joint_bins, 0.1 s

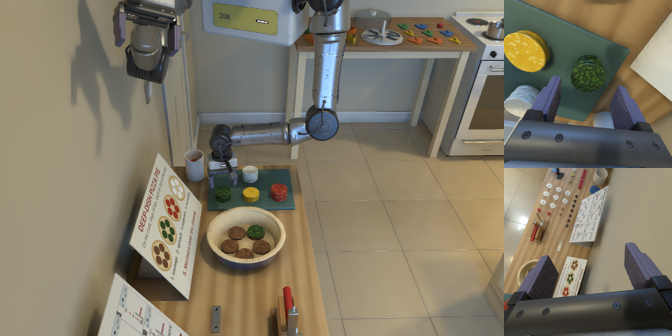R joints 63 -11 -22 95 16 -110 -18, 609 22 727, 64 31 -70, 69 -63 35, 94. L joints 9 10 -72 89 12 -82 106, 222 -25 90, 0 0 -100, 58 -81 0, 69. Torso joints 748. Base. Camera 1296 525 1044, -74 -30 -60, -39 92 1

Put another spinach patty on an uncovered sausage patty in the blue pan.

128 128 128 128 128 128 128 255 127 127 128 122 127 133 127 177 128 128 128 128
